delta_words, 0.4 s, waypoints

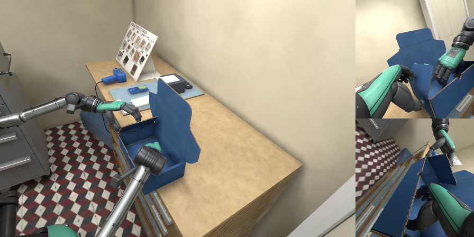R -45 549 420, 30 93 20, -49 -3 87, 67, tips 12 6 124, 19 87 125, 4 89 125, -13 90 122, -27 90 109. L -151 480 552, 60 75 -26, -80 57 -20, 65, tips 15 -8 124, 20 -88 125, 4 -86 125, -13 -87 122, -27 -89 109. Base. Camera 1366, 5 61 79, 100 -7 0

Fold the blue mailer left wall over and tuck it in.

R right 2 down 14 near 2 tipnear 1 tipleft 1 open 1t503499500i502501500m500499500r500500500l500501499 L right 12 down 6 near 6 tipaway 10 cw 13 tipleft 7 close 16t500488500i501507501m500504500r500502500l500502500 B500500500
